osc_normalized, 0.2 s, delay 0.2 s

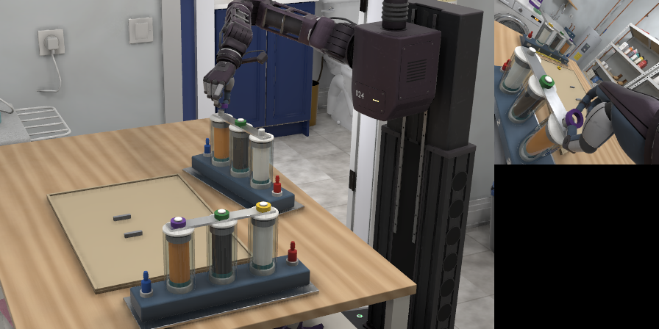R 476 -152 191, 18 12 -98, 82 53 22, 14, tips 14 19 91, 15 54 92, 5 38 52, -8 36 47, -18 35 43. Base. Camera 1517 1502 847, -52 -76 -38, -83 56 1

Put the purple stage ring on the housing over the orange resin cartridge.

[0.003, 0.003, -0.017, 0.000, 0.000, 0.000, 1.00, 0.000, 0.000, 0.000, 0.000, 0.000, 0.000, 0.000, 0.000, 0.000, 0.000, 0.000, 0.000, 0.000, 0.000, 0.000, 0.000, 0.000, 0.000]
